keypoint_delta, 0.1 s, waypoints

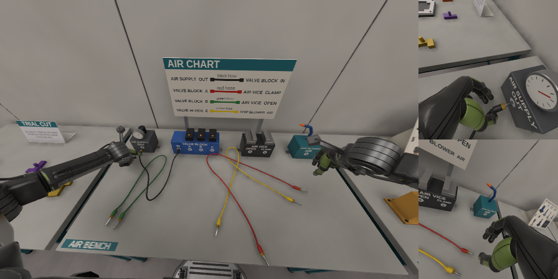R 390 427 286, 0 100 1, 54 -1 84, 28, tips 15 25 124, 24 68 126, 6 68 125, -10 40 66, -22 39 60. L -386 584 471, 30 77 56, 94 -33 -5, 26, tips 15 -26 124, 24 -67 125, 6 -67 125, -10 -40 66, -21 -39 59. Base. Camera 629, 0 70 71, 100 0 0

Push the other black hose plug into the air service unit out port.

R500500500497500496502500503t500500500i500500500m500500500r500500500l500500500 L491485540520521438514529438t499500501i499500500m500500500r500500500l500500500 B500500500
